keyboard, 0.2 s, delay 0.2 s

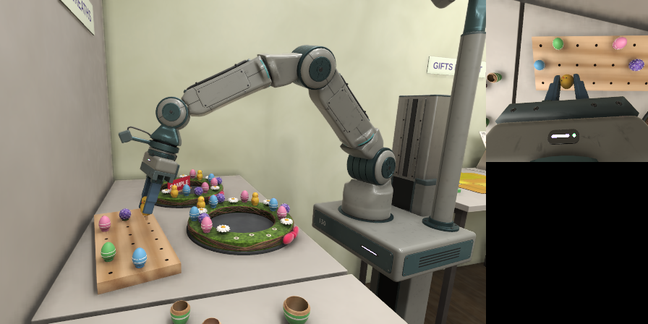R -219 232 617, -26 95 -17, -55 0 84, 25. Base. Camera 358, 1 19 98, 100 -3 0

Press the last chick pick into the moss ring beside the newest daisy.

> d19 w3 q8 x12
